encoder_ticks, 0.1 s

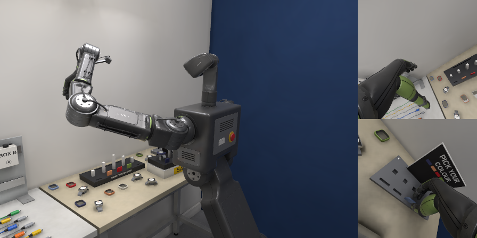R joints 81 67 -97 86 -117 51 -153, 532 -452 67, -14 -20 -97, 99 0 -14, 15, tips 15 32 124, 23 62 126, 6 62 125, -10 40 66, -21 39 59. L joints 116 53 -73 91 84 -99 37, 498 289 462, 0 0 -100, -100 0 0, 96, tips 15 12 123, 21 -106 124, 4 -106 125, -13 -107 122, -28 -104 102. Torso joints 474. Base. Camera -532 947 657, 58 -78 -23, -80 -60 3
2968,2808,941,3027,718,2633,305,15,15,32,124,23,62,126,6,62,125,-10,40,66,-21,39,59,3372,2655,1219,3089,3003,926,2467,96,15,12,123,21,-106,124,4,-106,125,-13,-107,122,-28,-104,102,474,0,0,2048

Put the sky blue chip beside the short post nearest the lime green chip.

2953,2802,937,3020,708,2618,314,15,15,32,124,23,62,126,6,63,125,-10,40,66,-22,39,60,3372,2655,1219,3089,3003,926,2467,96,15,12,123,21,-106,124,4,-106,125,-13,-107,122,-28,-104,102,474,0,0,2048
